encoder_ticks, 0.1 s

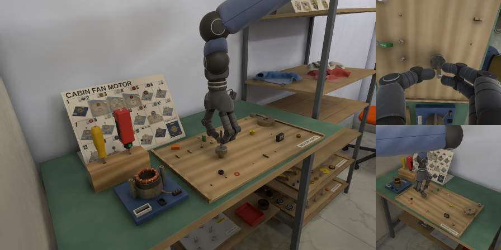R joints 91 35 -117 100 -65 -2 -28, 730 -203 84, -4 0 -100, -100 -3 4, 11, tips 0 -18 158, 15 16 160, -15 16 160. Torso joints 896. Base. Camera 193 267 445, 78 -50 -39, -56 -82 -7
3087,2450,716,3188,1310,2028,1728,11,0,-18,158,15,16,160,-15,16,160,896,0,0,2048

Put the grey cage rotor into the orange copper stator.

3087,2450,716,3188,1310,2028,1728,4,0,-15,158,15,11,160,-15,11,160,896,0,0,2048
